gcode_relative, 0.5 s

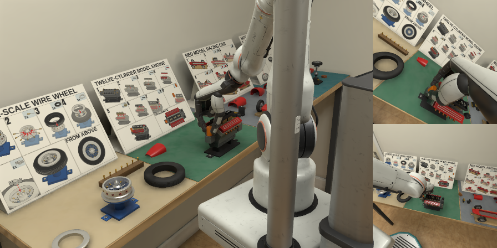R 485 -115 114, 4 2 -100, 97 25 4, 3, tips 22 48 177, 26 82 178, 9 63 98, -14 59 88, -31 58 79. Base. Camera -468 675 641, 75 -54 -38, -60 -80 -5

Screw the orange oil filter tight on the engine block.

G91 G1 X0.0 Y0.0 Z0.0 A0.0 B0.0 C0.0 S9.9
M100 (thumb) -1.3 -18.6 3.4
M100 (index) -4.1 18.3 4.2
